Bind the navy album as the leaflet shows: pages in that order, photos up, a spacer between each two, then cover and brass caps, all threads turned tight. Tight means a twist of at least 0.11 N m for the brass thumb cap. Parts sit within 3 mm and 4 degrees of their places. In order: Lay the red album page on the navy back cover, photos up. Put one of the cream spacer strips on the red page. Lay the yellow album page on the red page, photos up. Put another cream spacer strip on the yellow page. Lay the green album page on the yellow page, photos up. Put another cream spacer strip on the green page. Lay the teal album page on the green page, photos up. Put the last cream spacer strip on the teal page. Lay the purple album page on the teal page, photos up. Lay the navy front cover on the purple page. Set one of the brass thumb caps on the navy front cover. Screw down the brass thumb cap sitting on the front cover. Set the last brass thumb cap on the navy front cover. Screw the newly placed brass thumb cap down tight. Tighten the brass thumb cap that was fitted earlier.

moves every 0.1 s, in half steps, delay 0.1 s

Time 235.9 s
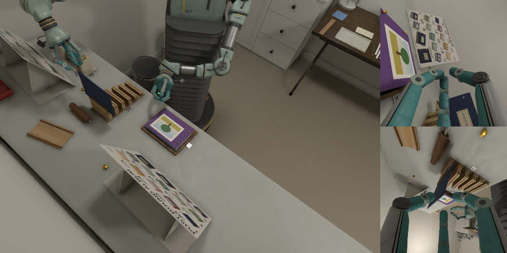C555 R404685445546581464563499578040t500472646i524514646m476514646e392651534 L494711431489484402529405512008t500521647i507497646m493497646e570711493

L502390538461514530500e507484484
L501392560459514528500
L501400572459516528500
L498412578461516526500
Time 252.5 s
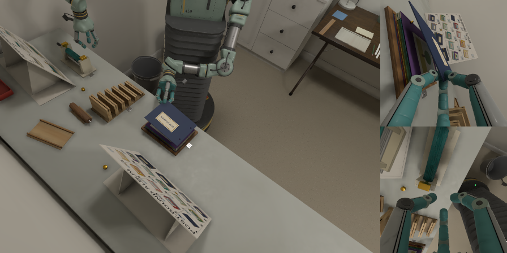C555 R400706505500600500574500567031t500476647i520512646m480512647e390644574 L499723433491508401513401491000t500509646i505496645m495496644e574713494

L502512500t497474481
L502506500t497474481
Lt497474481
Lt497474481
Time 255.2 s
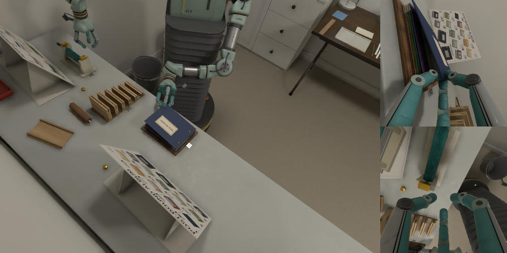C555 R400706505500600500574500567031t500476647i520512646m480512647e390644574 L499729433490508401517402491000t500509645i506497645m495496644e575715495

Lt497473481
Lt497473481
L502496502t497473481i483524481
Lt497473481e496494496
Lt497473481
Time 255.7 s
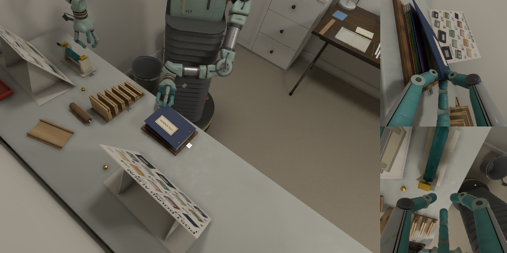C555 R400706505500600500574500567031t500476647i520512646m480512647e390644574 L499729433490508401517402491000t500509645i506497645m495496644e574715495

Lt497473481
Lt497473481
Lt497473481
L502498502498498502500t497473481
L500498504496498506500t497473481
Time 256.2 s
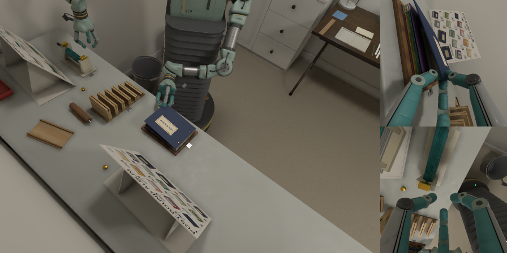C555 R400706505500600500574499567031t500476647i520512646m480512647e390644574 L499729433490508401517402491000t500509645i506497645m496496644e574714495

L498500504494496508500t497473481
L500498502496498506500t497473481
L500498502498498504500t497473481
L502496500502500504500t497473481
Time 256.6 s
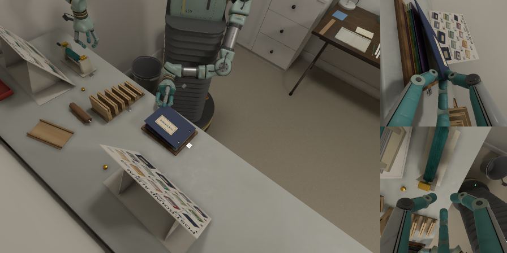C555 R400706505500600500574499567031t500476647i520512646m480512647e390644574 L498729433492505400520402493000t500509645i506497645m496496644e573715496

Lt497473481
Lt497473480
L504498502500500502500t497473480
Lt497473480i483523481
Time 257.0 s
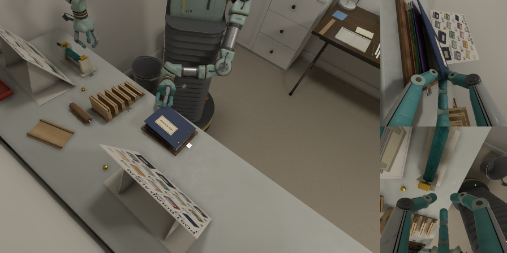C555 R400706505500600500574500567031t500476647i520512646m480512647e390644574 L498729433492506401521403492000t500509645i506497646m496496644e573715496

Lt497473480
Lt497473481
L502496502500500500500t497473481
Lt497473481
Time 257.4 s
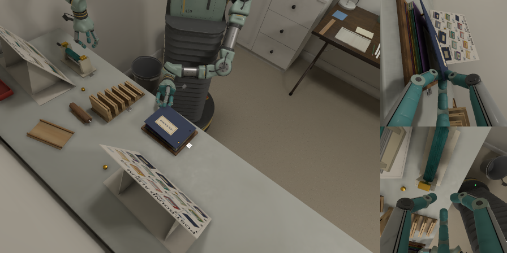C555 R400706505500600500574500567031t500476647i520512646m480512647e390644574 L499729433492506401522403492000t500509645i507497646m496495644e573715496

Lt497473481
L502496502500500502500t497476484i487521486m521515482
L502496502500500506500t497479487i488518488m517513485
L502496502500498508500t497481488i489516489m515512487
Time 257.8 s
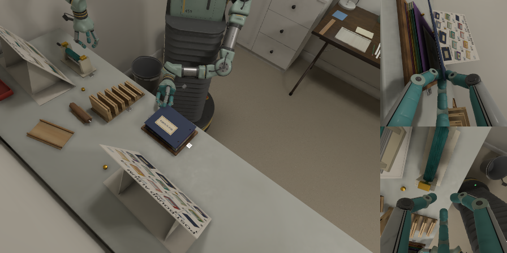C555 R400706505500600500574500567031t500476647i520512646m480512647e390644574 L499729433492507401522403492000t500509645i508498646m498495643e573715496

L502496502500498510500t497482490i489514490m512511490
L500496500500498510500t497483490i489513491m511511491
L502496500500498510500t498484491i489512491m510510492
L502496500500498508500t498484491i490511492m509510492
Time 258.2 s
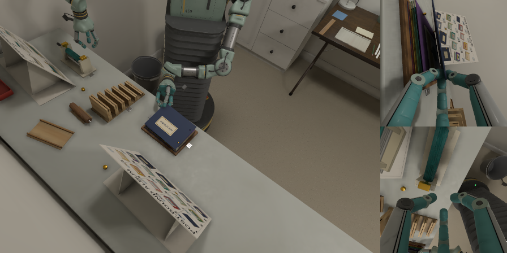C555 R400706505500600500574500567031t500476647i520512646m480512647e390644574 L499729433492506401527404492000t500510646i508499646m499495643e573715496

L502496502500498508500t498484491
L502496502500500506500t498485491i490510492
Lt498485492m508509493
Lt498485492i491510493
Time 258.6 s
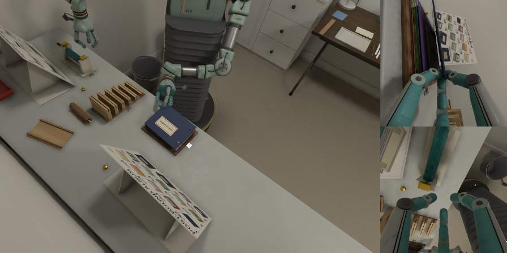C555 R400706505500600500574500567031t500476647i520512646m480512647e390644574 L498729432493506400531405492000t500510646i508499646m498495643e573716497

Lt498485492i491509493
Lt498485492
Lt498485492
Lt498485491
L502496502500498504500t498485491
L502496502498498510500t498485491i490508493
L500494502495496516500t498485492e490498500
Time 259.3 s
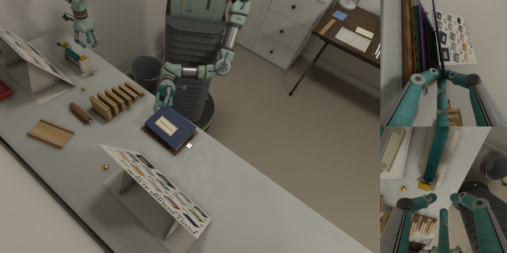C555 R400706505500600500574500567031t500476647i520512646m480512647e390644574 L499729432493506400532406492000t500510646i509499646m498494643e573716497

L500494502495496520500t498485492
L500494502493496522500t498485492
L500494504495496522500t498485492i490508493
L502494504495496522500t498485491
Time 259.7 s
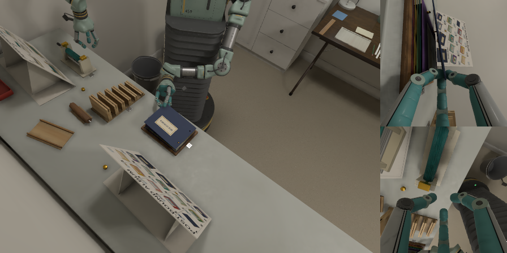C555 R400706505500600500574499567031t500476647i520512646m480512647e390644574 L498728432494502400541409495000t500510646i508498646m498494643e572716497

L502492504495496522500t498485491
L502494502495496520500t498485491i490507493
L500494502495496516500t498485492
Lt499486492i484506489
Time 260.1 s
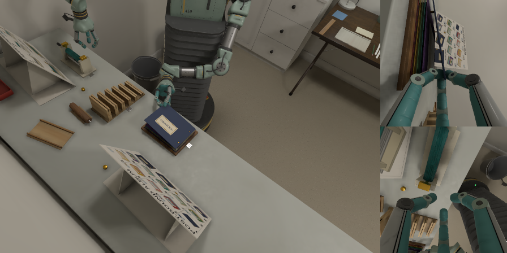C555 R400706505500600500574500567031t500476647i520512646m480512647e390644574 L498728433496499400551414499000t500510646i508498646m498494643e570717498

L502496502498498506500t499486492
Lt499486492i484507490
Lt499486492
Lt499486492
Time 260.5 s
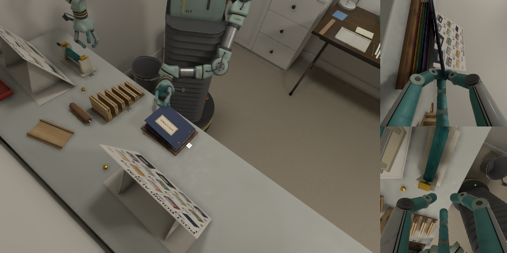C555 R400706505500600500574500567031t500476647i520512646m480512647e390644574 L498727433497498400554416500000t500509646i508498646m498494643e569717499

Lt499486492
Lt499486492
Lt500505499i499498501m498504501
hold
Lt500505499
Lt500505499
Lt500505499
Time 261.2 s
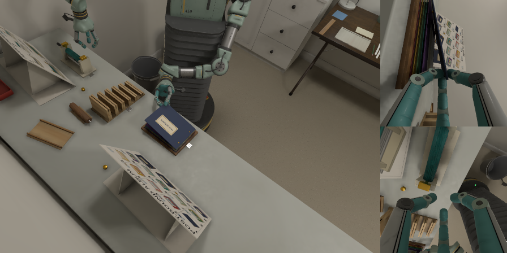C555 R400706505500600500574500567031t500476647i520512646m480512647e390644574 L498727433497498400554416500004t500515646i509497647m496495645e569717499

Lt500505499
Lt500507500
Lt500506501
Lt500505502
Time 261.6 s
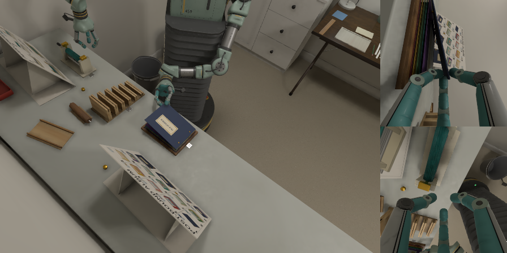C555 R400706505500600500574500567031t500476647i520512646m480512647e390644574 L498727433497498400554416500009t500522645i509496647m495497645e569717499

hold
hold
L502496502500502494500
L500498502503504486500
L500498502505506474500
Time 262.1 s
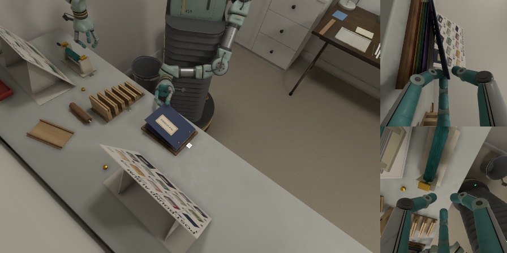C555 R400706505500600500574500567031t500476647i520512646m480512647e390644574 L498727433497498400554416500012t500527646i509496647m495497645e569717499

L500500502506508464500e511490486
L500500504508510456500
L498500504508510454500
L496502506508508458500
